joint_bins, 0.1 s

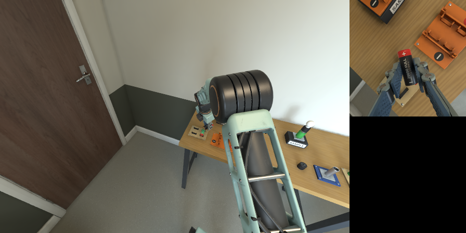R joints -44 47 -12 83 -14 36 76, 599 320 95, 38 -8 -92, -46 -88 -11, 26. Torso joints 336. Base. Camera -9 180 699, 63 39 -67, 53 -85 0

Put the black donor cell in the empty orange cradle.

128 129 124 127 132 130 138 33 128 128 128 128
